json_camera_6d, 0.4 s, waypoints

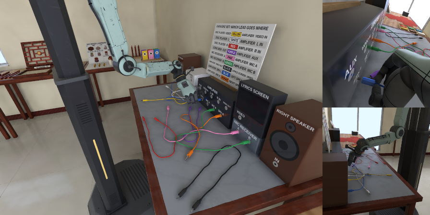R 218 -31 1025, 41 77 49, 14 48 -87, 0, tips 22 42 127, 25 62 129, 8 52 85, -13 49 76. Base. Camera 1310, -6 -87 -49
{"arm": {"position": [0.218, -0.031, 1.025], "rotation": [0.902, -0.424, -0.085, 0.142, 0.476, -0.868], "gripper": 0.000, "thumb": [0.022, 0.042, 0.127], "index": [0.025, 0.062, 0.129], "middle": [0.008, 0.052, 0.085], "ring": [-0.013, 0.049, 0.076]}, "base": [0.000, 0.000, 0.000]}

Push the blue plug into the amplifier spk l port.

{"arm": {"position": [0.227, -0.035, 1.028], "rotation": [0.902, -0.423, -0.081, 0.142, 0.469, -0.872], "gripper": 0.000, "thumb": [0.024, 0.057, 0.121], "index": [0.028, 0.050, 0.122], "middle": [0.008, 0.052, 0.078], "ring": [-0.013, 0.050, 0.071]}, "base": [0.000, 0.000, 0.000]}
